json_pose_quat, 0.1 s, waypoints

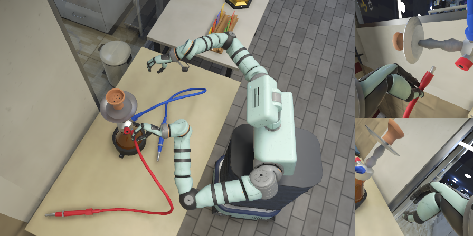R 625 -250 1073, 41 15 -90, 90 11 43, 30, tips 13 18 104, 18 61 105, 3 61 105. L 654 107 1077, 74 51 -45, -62 25 -74, 7, tips 14 -24 105, 18 -45 106, 3 -42 107. Base. Camera 419 600 2260, 5 -46 -89, -99 -12 0
{"right": {"position": [0.625, -0.250, 1.073], "rotation": [0.109, 0.635, 0.739, 0.197], "gripper": 0.030, "thumb": [0.013, 0.018, 0.104], "index": [0.018, 0.061, 0.105], "middle": [0.003, 0.061, 0.105]}, "left": {"position": [0.654, 0.107, 1.077], "rotation": [0.516, -0.604, 0.599, -0.098], "gripper": 0.007, "thumb": [0.014, -0.024, 0.105], "index": [0.018, -0.045, 0.106], "middle": [0.003, -0.042, 0.107]}, "base": [0.000, 0.000, 0.000]}

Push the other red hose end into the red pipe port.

{"right": {"rotation": [0.106, 0.636, 0.739, 0.196], "gripper": 0.031, "thumb": [0.012, 0.017, 0.104]}, "left": {"position": [0.665, 0.110, 1.052], "rotation": [0.516, -0.604, 0.600, -0.092], "gripper": 0.001, "thumb": [0.021, -0.076, 0.070], "index": [0.014, -0.010, 0.083], "middle": [0.005, -0.022, 0.093]}, "base": [0.000, -0.001, 0.001]}
